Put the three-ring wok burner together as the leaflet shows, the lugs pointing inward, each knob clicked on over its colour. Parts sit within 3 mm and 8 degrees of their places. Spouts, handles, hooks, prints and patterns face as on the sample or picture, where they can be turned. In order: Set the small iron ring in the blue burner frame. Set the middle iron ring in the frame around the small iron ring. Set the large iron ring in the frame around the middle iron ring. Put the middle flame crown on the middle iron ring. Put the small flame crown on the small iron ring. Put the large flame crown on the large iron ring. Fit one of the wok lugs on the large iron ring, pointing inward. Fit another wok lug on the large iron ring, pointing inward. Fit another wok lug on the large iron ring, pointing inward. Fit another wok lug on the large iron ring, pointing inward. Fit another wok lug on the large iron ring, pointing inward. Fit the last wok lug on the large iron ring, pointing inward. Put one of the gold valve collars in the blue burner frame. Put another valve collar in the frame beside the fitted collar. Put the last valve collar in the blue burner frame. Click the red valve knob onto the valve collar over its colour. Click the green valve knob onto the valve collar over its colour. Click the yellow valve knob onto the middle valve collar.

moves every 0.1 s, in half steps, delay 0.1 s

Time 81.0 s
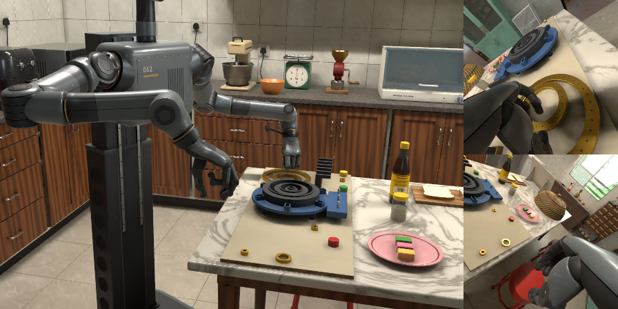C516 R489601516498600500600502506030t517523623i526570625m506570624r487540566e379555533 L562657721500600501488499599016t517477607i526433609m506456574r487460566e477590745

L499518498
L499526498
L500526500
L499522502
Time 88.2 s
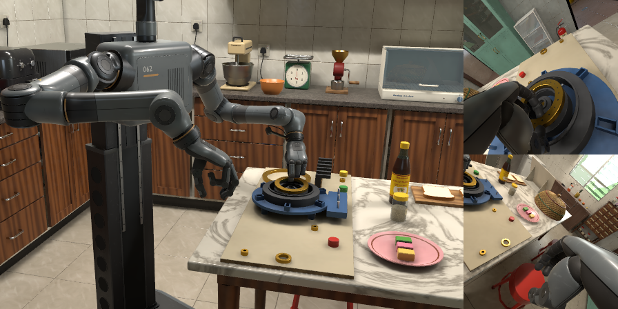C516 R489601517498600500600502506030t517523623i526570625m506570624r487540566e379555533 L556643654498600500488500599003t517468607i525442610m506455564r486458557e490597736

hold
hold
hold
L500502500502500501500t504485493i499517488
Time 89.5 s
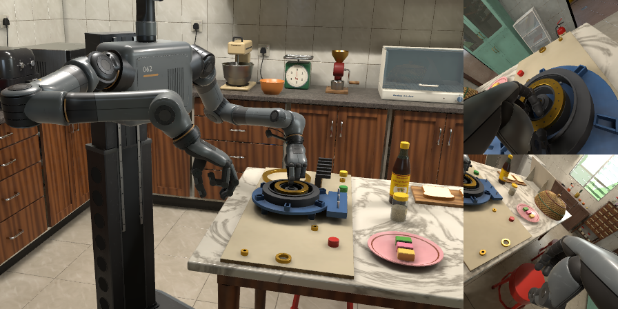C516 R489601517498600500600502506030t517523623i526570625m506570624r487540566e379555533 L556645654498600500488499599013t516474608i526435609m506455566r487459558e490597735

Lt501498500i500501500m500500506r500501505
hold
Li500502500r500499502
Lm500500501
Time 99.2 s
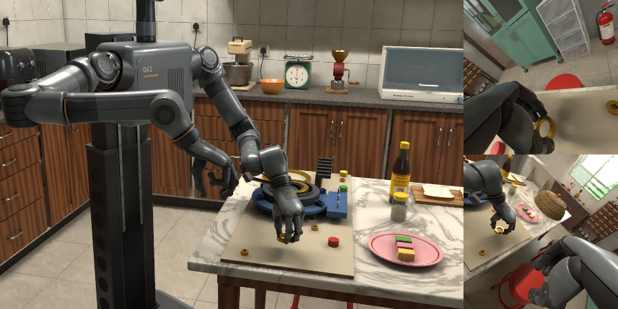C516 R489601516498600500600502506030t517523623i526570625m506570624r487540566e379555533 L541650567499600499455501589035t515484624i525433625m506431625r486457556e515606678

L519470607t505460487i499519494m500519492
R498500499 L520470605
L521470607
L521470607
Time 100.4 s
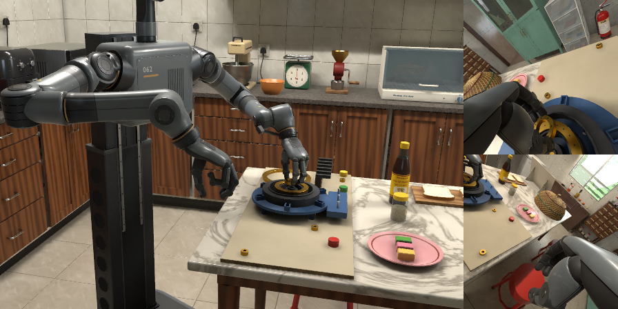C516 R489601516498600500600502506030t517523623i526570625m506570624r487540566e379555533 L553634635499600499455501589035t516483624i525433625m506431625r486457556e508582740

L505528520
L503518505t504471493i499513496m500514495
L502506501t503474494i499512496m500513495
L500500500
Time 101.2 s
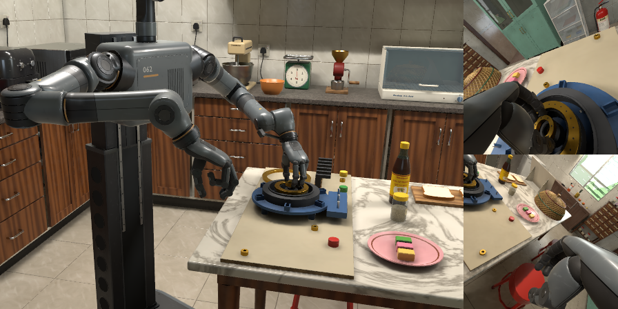C516 R489601516498600500600502506030t517523623i526570625m506570624r487540566e379555533 L555639641499600499455500589035t516483624i525432625m506431625r486457556e505580743

L498510499499500496500
L498514499499500496500
L500516500
L500514500
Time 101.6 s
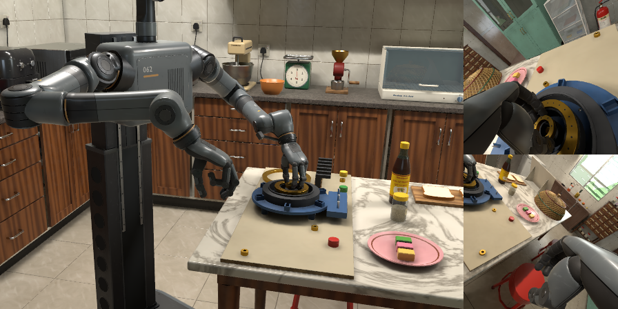C516 R489601516498600500600502506030t517523623i526570625m506570624r487540566e379555533 L555640641501600498455502589035t516483624i525432625m506431625r486457556e504581743

hold
Lt503468492i499515496m500515494
Lt504465490i499516495m500517493
R500500500 L500502500t503469492i499515496m500515494
Lt501484497i500507498m500508497
Lt500500501i500499500m500500501
L500500500t500501500m500499500
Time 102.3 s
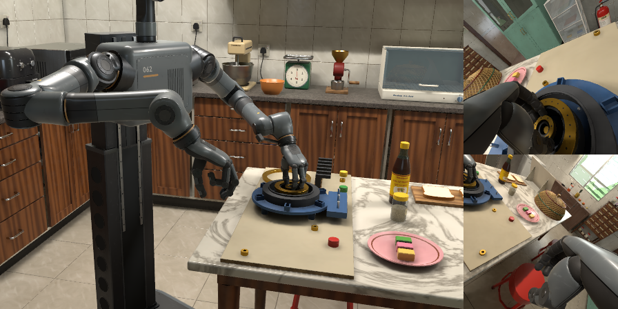C516 R489601516498600500600502506030t517523623i526570625m506570624r487540566e379555533 L555642641502600498455502589036t516484624i525432625m506431625r486457556e503582743

Lt500501500i500499500m500498500
Lt500502500i500498500m500498500
Lt500503500i500497500m500497500
Lt500504500i500496500m500496500
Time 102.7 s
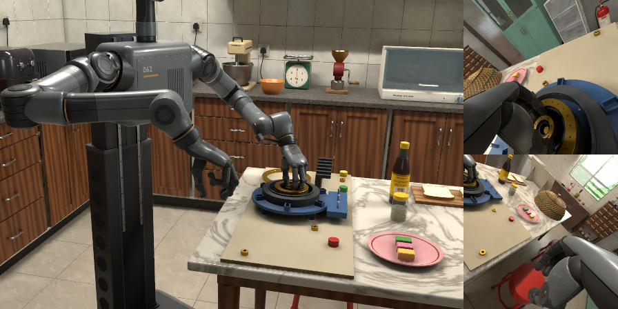C516 R489601516498600500600502506030t517523623i526570625m506570624r487540566e379555533 L555642641502600498455502589038t516485624i526430625m506430625r486457556e503582743

L499496502t500505499m500496500
L499486502t500506499i500496500m500495500
L500478500t500507500
L500478500i500501500m500500501
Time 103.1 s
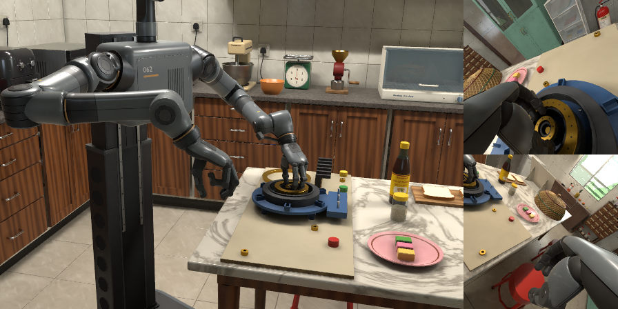C516 R489601516498600500600502506030t517523623i526570625m506570624r487540566e379555533 L555640641501600498455502589046t516488623i526427625m506425624r486457556e503581743

L501482498t501497500i500499500m500500501r500502504
Lt501492500m500501500r500503506
Lt501492500r500502508
Lt501494500
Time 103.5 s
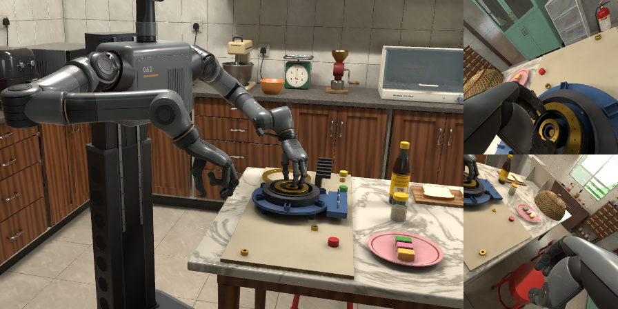C516 R489601516498600500600502506030t517523623i526570625m506570624r487540566e379555533 L555637641502600498455502589044t516486623i526426625m506425625r487460560e504580744

Lr500500505
hold
hold
hold
L502500501
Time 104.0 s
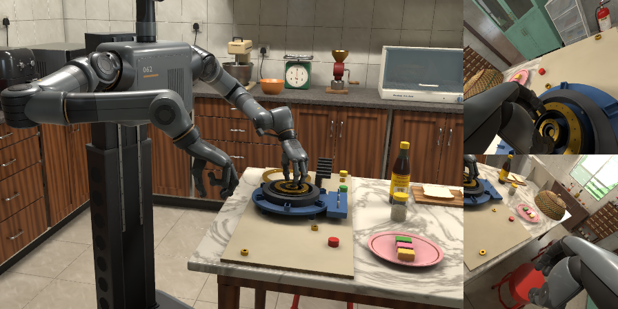C516 R489601516498600500600502506030t517523623i526570625m506570624r487540566e379555533 L555637641502600498455502589040t517482623i526425625m506426625r487460566e504580744

hold
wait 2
Lt500501501i500497500m500499500
Lt499514502i502482499m500490500r500500506
Lt499532498i504464493m500472497r500490528
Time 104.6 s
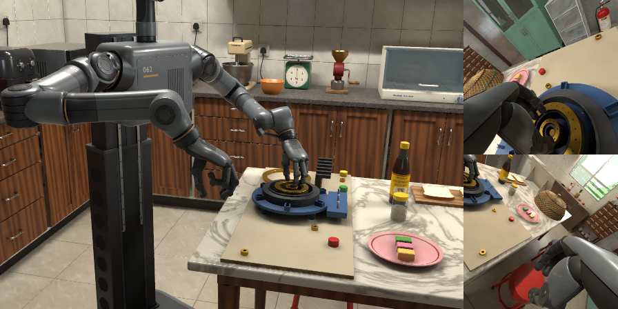C516 R489601516498600500600502506030t517523623i526570625m506570624r487540566e379555533 L555637641502600498455502589042t517483624i526424625m506425625r487460567e504580744

Lt500544489i505456486m500456490r497452547
Lt501539484i504463483m500459486r494425536
Lt501527484i502478487r493425511
Lm500486491
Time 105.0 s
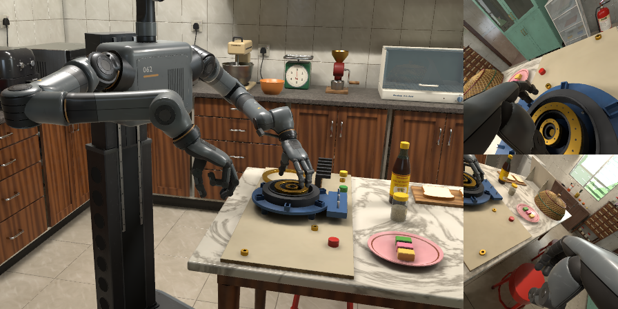C516 R489601516498600500600502506030t517523623i526570625m506570624r487540566e379555533 L555637641502600498455502589096t517526616i531376611m506380615r483405616e504580744

Lm500492495
Lr499490494
L500500508500498500500t500494505i499505504m500505505r500501503
L501500521499492502500t500483511i499511509m500512510r501509508
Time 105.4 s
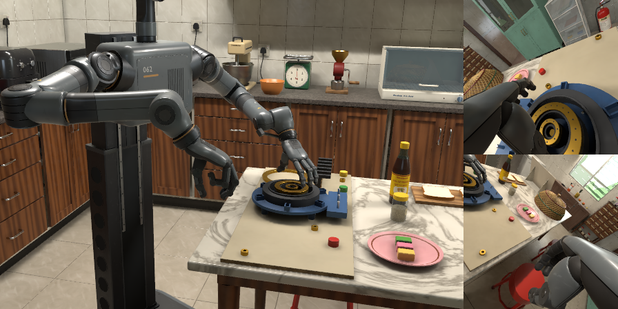C516 R489601516498600500600502506030t517523623i526570625m506570624r487540566e379555533 L555637641502600498455502589096t517536607i532370607m506369608r480373606e504580744

L502500538499484502500t500489508i499512510m500513510
L505502559499474502500t500488507i499511509m500513509r501512508
L506502578499466502500i499510507m500506504r500504503
L507504593499462504500i499507504m500506503r500504503
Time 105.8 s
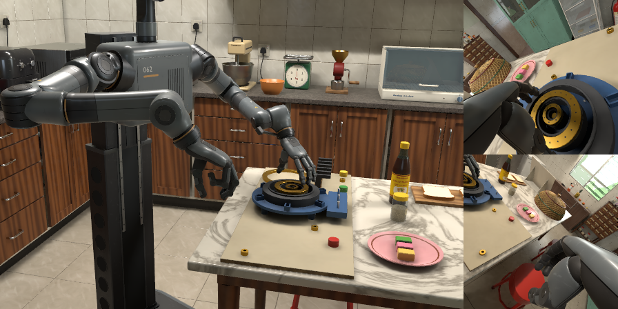C516 R489601516498600500600502506030t517523623i526570625m506570624r487540566e379555533 L556638651500600498442502582096t517522618i530383618m506385620r481385616e498579748

L507504599499458504500t500497501r500503502
L506504601499456502500t500506497i500504502m500502501
L506504601499458502500t499497501i499509503m500505501
L508506602497458503500t500503498i500501500m500500501
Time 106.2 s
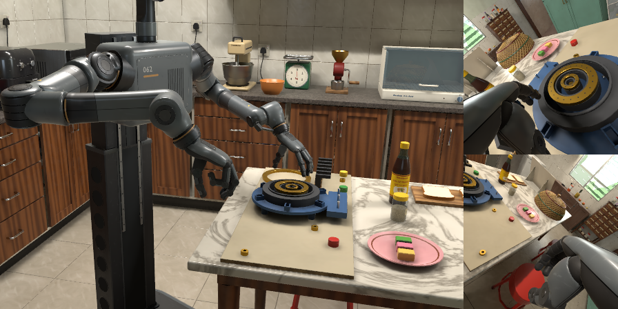C516 R489601516498600500600502506030t517523623i526570625m506570624r487540566e379555533 L557638672499600496420501560096t517520618i529390621m506388622r482389619e479577753

L508508602497456503500t500500499i500497499m500499500
L506514601499456502500t500499500
L507522599499458502500i500498499
L506530595498460501500
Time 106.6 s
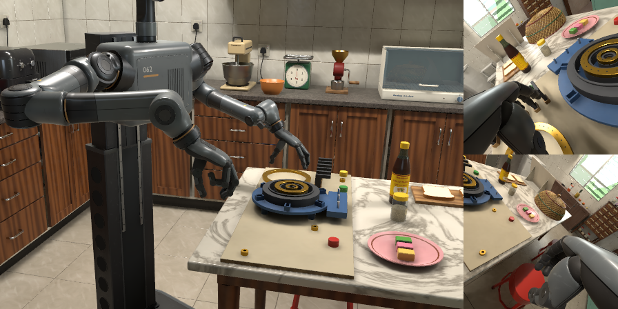C516 R489601516498600500600502506030t517523623i526570625m506570624r487540566e379555533 L559641694498600493405500531096t517519618i530389621m506388622r482389619e463577753

L507540583498466501500e465516484
L505552561499474502500e480522482
R500500500 L502552538500484500500
L502542517500492500500
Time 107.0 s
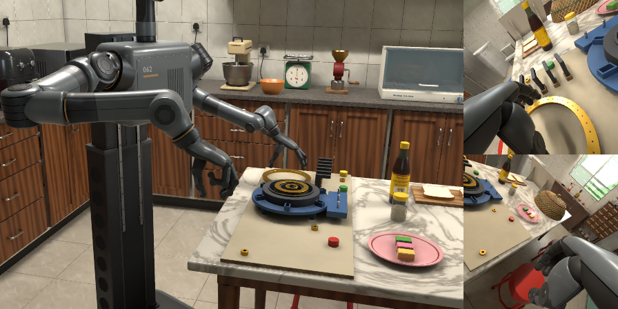C516 R489601516498600500600502506030t517523623i526570625m506570624r487540566e379555533 L560650710498600491400499508096t517517619i530390621m506388622r482389619e455581750

L501526504
hold
L498502499
hold
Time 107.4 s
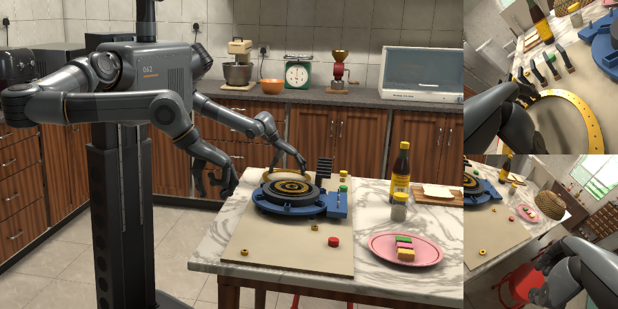C516 R489601516498600500600502506030t517523623i526570625m506570624r487540566e379555533 L560655711499600491400499506096t517517619i530390621m506388622r482389619e454584748

hold
L500510500501500498500
L501520498
L500524500
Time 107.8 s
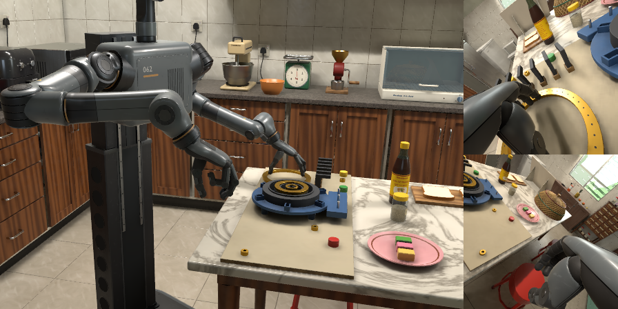C516 R489601516498600500600502506030t517523623i526570625m506570624r487540566e379555533 L560656711499600491400500506096t517517619i530390621m506388622r482389619e454585747

L500522500
L500518500
L500512500
L498510499
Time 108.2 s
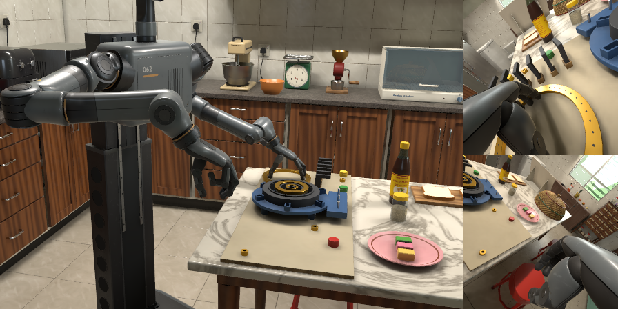C516 R489601516498600500600502506030t517523623i526570625m506570624r487540566e379555533 L560660711501600491400501506096t517517619i530390621m506389622r482389619e454587745

L500510500
hold
Lm500500501
Lt500504498i500496498m500495499r500496497
L498512499499500510500t500510496i501490494m500489494r499492494
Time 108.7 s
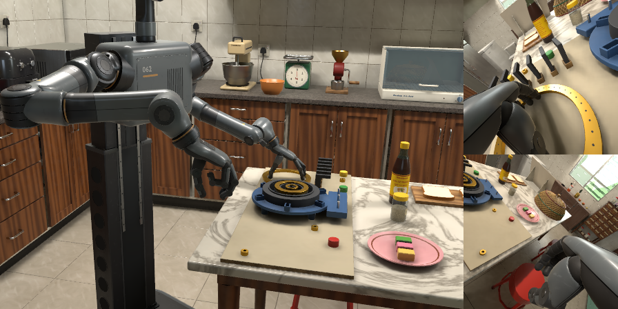C516 R489601516498600500600502506030t517523623i526570625m506570624r487540566e379555533 L560660711502600492400502506096t517517619i530390621m506389622r482389619e453588745

R502500501 L496514499500500516500t500514492i502485490m500481487r499488491
L498516499500500516500t500517489i502484488m500478483r499486490
L498514501500500515500t501519486i502485488m500484487r499487491
L499514502501500513500t501521484i502484487m500485489r499487491
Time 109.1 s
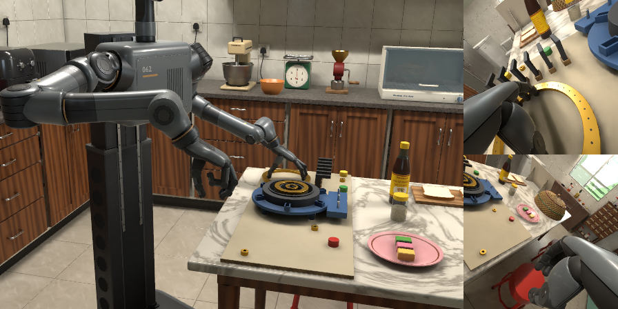C516 R488601516499600500600501506030t517523623i526570625m506570624r487540566e379555533 L559661711496600492400496506096t516519618i530382615m506378613r481382613e456587746

L500516500501500513500t502523482i502484487m500485490r499486491
L499516502498500514500t502528478i502484487m500485491r498485490
L499516502498500516500t502533474i502484487m500486492r498484488
Lt502538471i502484488r498483488
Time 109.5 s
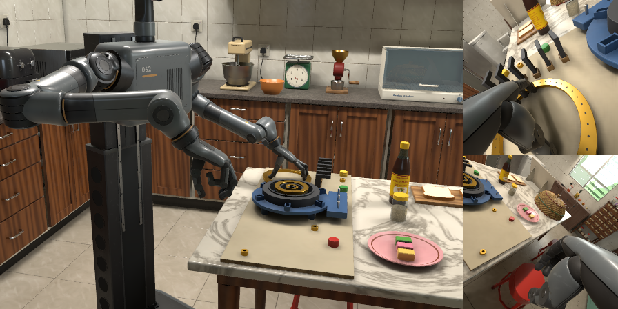C516 R488601516499600500600501506030t517523623i526570625m506570624r487540566e379555533 L558661711491599493400492506096t517511621i531376609m506372606r480377608e458586747

Lt502542466i502484488m500487494r498484488
Lt502546461i502484488r498483488
L501516502499500512500t503547459i502484487m500487494r498482487
R506500502 Lt503547458i502483486m500487494r498481486
Lt504547458i502482486m500486495r498480485
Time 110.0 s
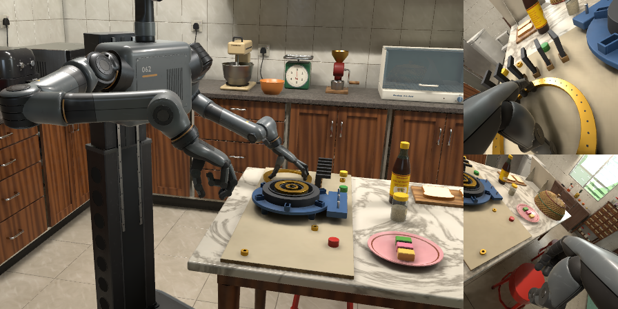C516 R488601516499600500600501506030t517523623i526570625m506570624r487540566e379555533 L558661711490599493401491505096t517510621i531374608m506370606r480376607e459586747

Lt504548456i502482485r498479483
R505500503 L498510501t505548456i502481484r498478482
L498502501502500509500t505548456i502481483m500486494r498477481
L498492501502500507500t506549456r497476480
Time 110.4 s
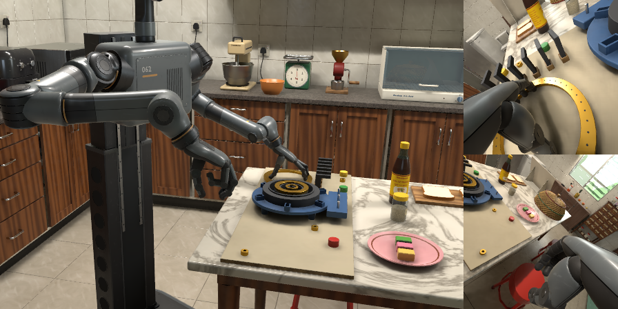C516 R488601516499600500600501506030t517523623i526570625m506570624r487540566e379555533 L559661711489599493401490506096t517509622i531373608m506369607r480375607e459585748

L499482502503500505500t506550456i502481483r497476479
L500476500503502503500t506550455i502482482r497476478
L501474498504502501500t506550455i502482482r497475476
Lt506551455r497475475
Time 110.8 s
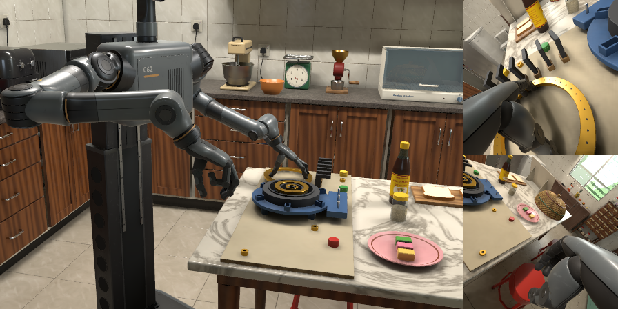C516 R489601517498600500600502506030t517523623i526570625m506570624r487540566e379555533 L558659711488599495401488506096t518508623i532371608m506368608r480374607e459584749

L501492498t507551455i502482482r497474474
Lt507551455m500489493
L500496500t507551454i502482481m500489492r497473473
Lt507551454m500490492r497473472
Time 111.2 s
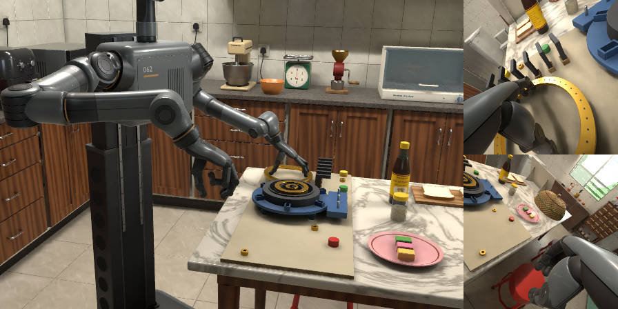C516 R489601517498600500600502506030t517523623i526570625m506570624r487540566e379555533 L558657711487599496401487506096t519507623i532371607m506367608r480374607e460583749

L498488499t507551454i502482482r497473471
L498476499t507551454r497472470
L499460498t506552454i502482483m500491493
R498500499 L500444492t506552454e500476515
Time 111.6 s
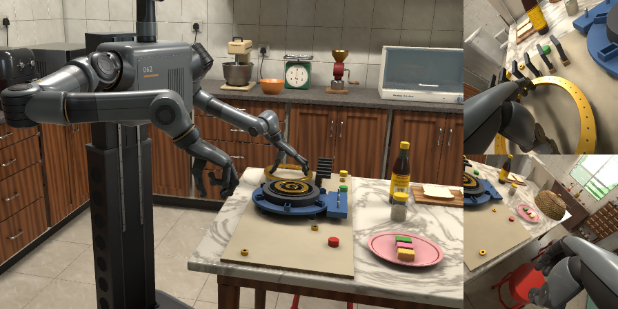C516 R489601517498600500600502506030t517523623i526570625m506570624r487540566e379555533 L558655711487599496401487506096t520507623i532370606m506367607r480374607e459582750

L498432483501504498500t506552454m500492494e504468518
L499422473501506498500t506552454
L495424457498510499500t506552454
L494430443498512499500t506552454m500493495
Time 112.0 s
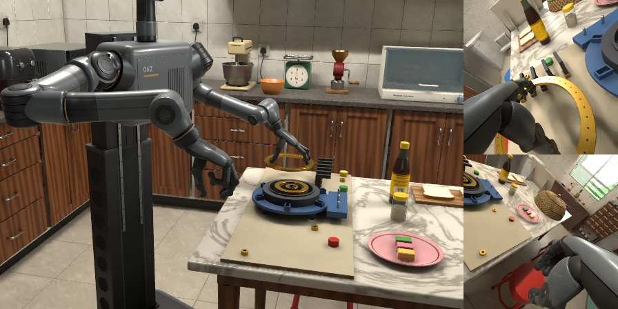C516 R489601517498600500600502506030t517523623i526570625m506570624r487540566e379555533 L558641708488599496401488508096t520506623i532370606m506367607r480373607e460576753

L493444432500514500500t506552454
L493454424500516500500t506552454i502482483
L491466417498518499500t506552454m500494496
L490476413498520499500t506552454e554506500
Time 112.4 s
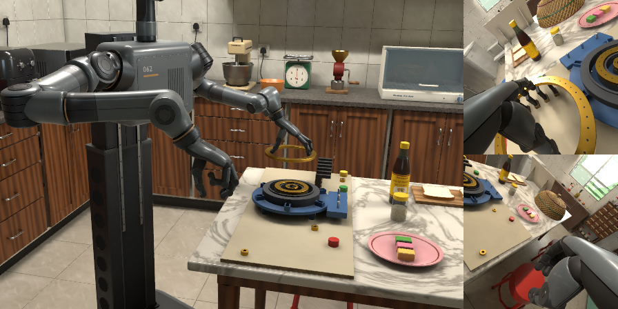C516 R489601517498600500600502506030t517523623i526570625m506570624r487540566e379555533 L556629694487599497402488519096t520506623i532370606m506367606r480374607e466575755

L490484413498520499500t506552454e561508495
L492490413498518499500t506552454e563512490
L491496411498518499500t506552454m500495497
R500500500 L491500411498520499500t506552454
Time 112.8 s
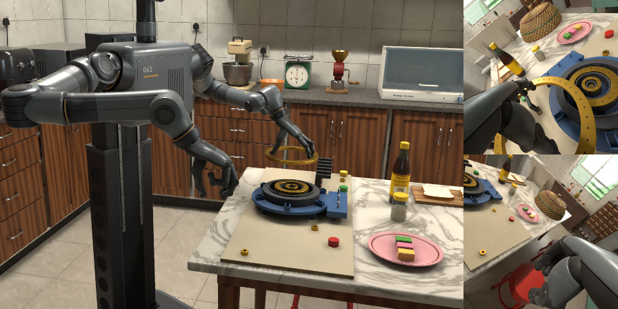C516 R489601517498600500600502506030t517523623i526570625m506570624r487540566e379555533 L554626675487599498406488533096t520507623i532370607m506367606r480374607e478577754

L490504413498520499500t506552454m500496497
L492508413498518499500t506552454
L491518417498516499500t506552454m500496498
R498500499 L491528423498516499500t506552454i502482481r497472470
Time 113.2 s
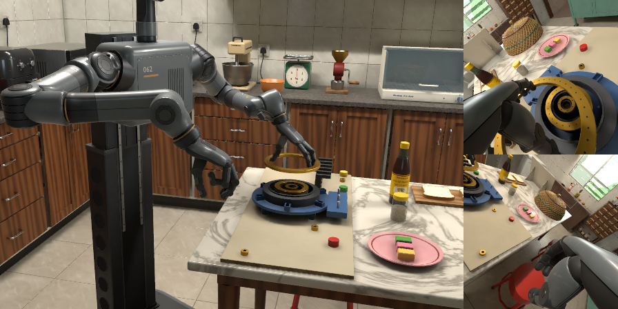C516 R489601517498600500600502506030t517523623i526570625m506570624r487540566e379555533 L552627656487599500412488546096t521507623i532370607m506367606r480374607e493581748

L493538442498514499500t506552454m500497498
R500500500 L496542462496508499500t506552454m500497498
L496536482498504499500t506552454m500497499
L497526495t506551454m500498499
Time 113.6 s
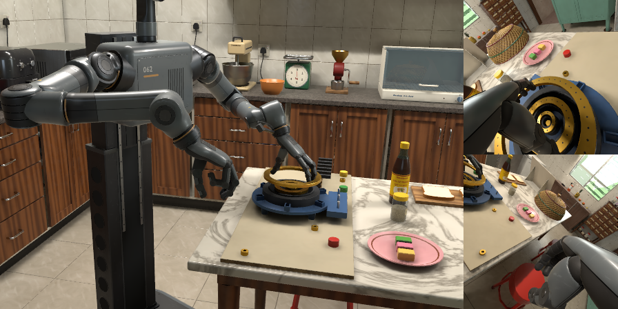C516 R489601516498600500600502506030t517523623i526570625m506570624r487540566e379555533 L551635643487599500417489554096t521507623i532370607m506367606r480374607e501587740

L500514500t505551454
Lt505551454m500498499
Lt505551454
R498500499 Lt505551454m500499500
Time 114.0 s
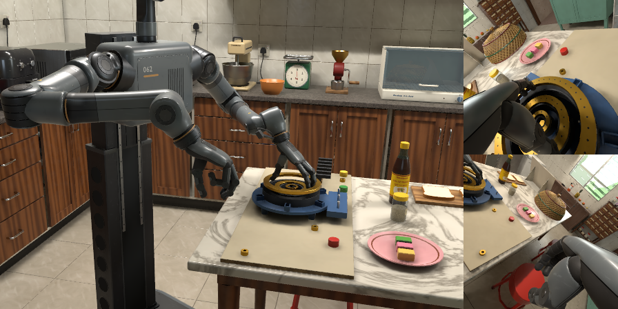C516 R489601516498600500600502506030t517523623i526570625m506570624r487540566e379555533 L551639642487599500417489555096t521507623i532370607m506368606r480374607e501588739

Lt505551454i502482481
L498504499t505551454
L498510501t505551454
L499512502t505551454m500499500
L499512502t505551454
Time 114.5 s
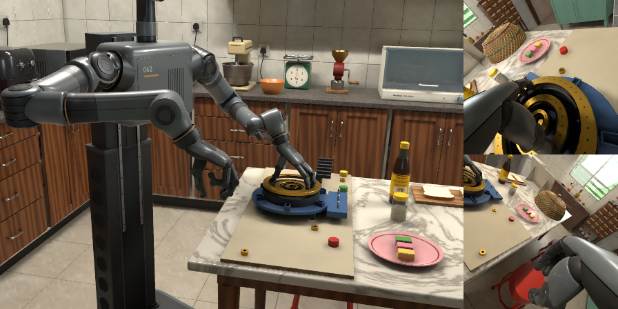C516 R489601516498600500600502506030t517523623i526570625m506570624r487540566e379555533 L551641642487599500417489555096t520507623i532371606m506368607r480374607e500589739

Lt505551454m500499500
L498500499t505551454m500500499
Lt505551454m500501500
Lt505551454
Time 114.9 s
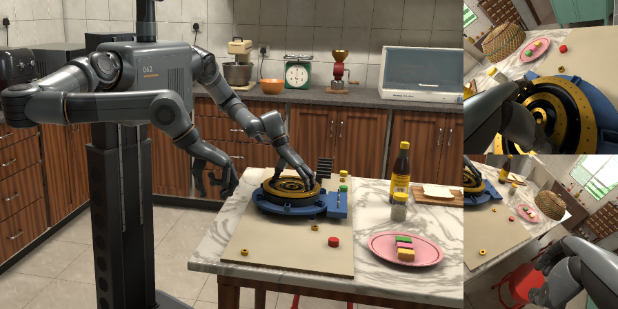C516 R489601516498600500600502506030t517523623i526570625m506570624r487540566e379555533 L551643643487599500417489554096t520507623i532371606m506368607r480374607e500589739

Lt504547465i502486488m500502502r498479481
L505496495495500495500t498528487i500501503m500507506r500498501
L511494490491500487500t497515494i499510509m500513510r501507507
L511494490493500488500t497511495i499510508m500512509r501508507
L508492494494500490500i499510507m500511508r500503503
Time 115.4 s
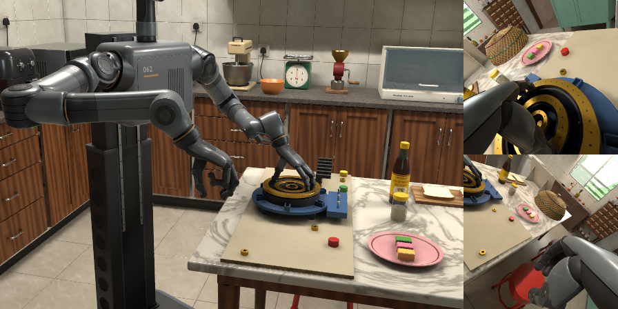C516 R489601516498600500600502506030t517523623i526570625m506570624r487540566e379555533 L552642641491600497416495555096t519514621i531377612m506375612r481380612e498590739

L505492497t499506497i499504503m500504503r500504503
L502490501499500498500t500504498i500504503m500504503
L502486501t500500499
L501482502t500494503i500504502m500502501
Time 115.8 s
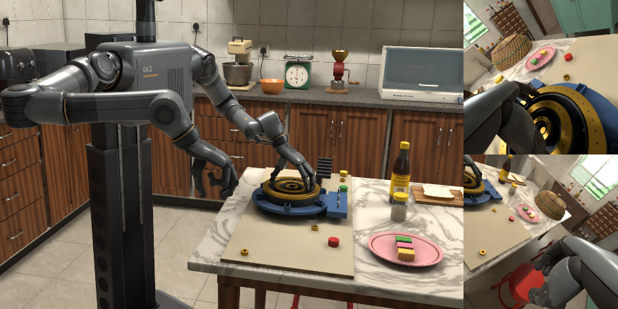C516 R489601516498600500600502506030t517523623i526570625m506570624r487540566e379555533 L553640640496600494416500555096t517523617i530385618m506384619r481385617e497591739

L500486500t500501499i500501500
L498494499t499500500i500501500
Lt500489503i500506502m500504501
Lt500477507i499513505m500507502
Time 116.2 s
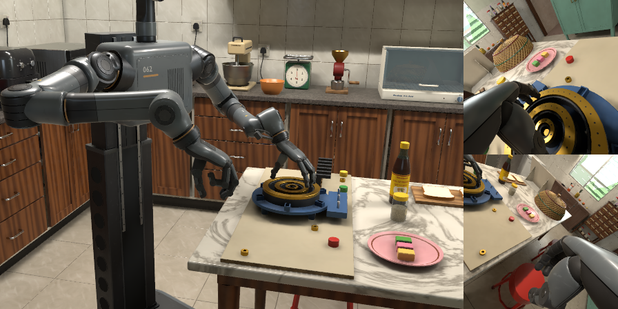C516 R489601516498600500600502506030t517523623i526570625m506570624r487540566e379555533 L553638640496600494416500555096t517522617i530387619m506386620r481386617e497590740

Lt500501500i500498500m500499500
L500488500
L500472500i501492497e511486507
L500446500t500505498
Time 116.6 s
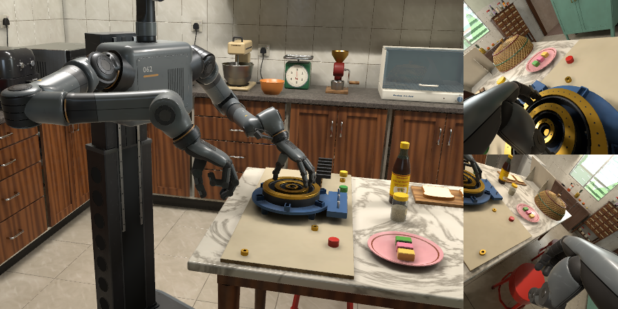C516 R489601516498600500600502506030t517523623i526570625m506570624r487540566e379555533 L553637640496600494416500555096t517515620i530390621m506387621r481386617e497590740

L500422500
L500430500
L500458500
L500474500
